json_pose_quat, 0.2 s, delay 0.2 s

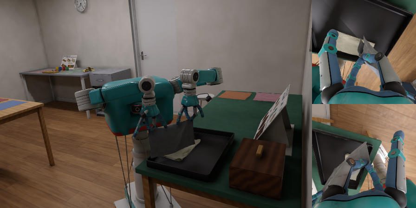R 508 -112 208, 1 0 -100, -99 -11 -1, 0, tips 0 0 120, 83 0 119, 0 11 120, -75 0 122. L 492 104 208, 0 -1 -100, 99 12 0, 0, tips 0 5 120, 76 0 122, 0 -7 120, -75 0 122. Base. Camera 1431 -463 635, -88 37 -29, 40 91 -8
{"right": {"position": [0.508, -0.112, 0.208], "rotation": [0.001, -0.744, 0.668, -0.004], "gripper": 0.000, "thumb": [0.000, 0.000, 0.120], "index": [0.083, 0.000, 0.119], "middle": [0.000, 0.011, 0.120], "ring": [-0.075, 0.000, 0.122]}, "left": {"position": [0.492, 0.104, 0.208], "rotation": [0.002, 0.665, 0.747, -0.004], "gripper": 0.000, "thumb": [0.000, 0.005, 0.120], "index": [0.076, 0.000, 0.122], "middle": [0.000, -0.007, 0.120], "ring": [-0.075, 0.000, 0.122]}, "base": [0.000, 0.000, 0.000]}

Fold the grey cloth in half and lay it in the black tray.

{"right": {"position": [0.508, -0.112, 0.207], "thumb": [0.000, 0.023, 0.098], "index": [0.084, 0.000, 0.117], "middle": [0.000, -0.023, 0.088]}, "left": {"position": [0.492, 0.103, 0.208], "rotation": [0.001, 0.665, 0.747, -0.004], "thumb": [0.000, -0.019, 0.099], "index": [0.076, 0.000, 0.121], "middle": [0.000, 0.028, 0.085]}, "base": [0.018, -0.009, 0.206]}
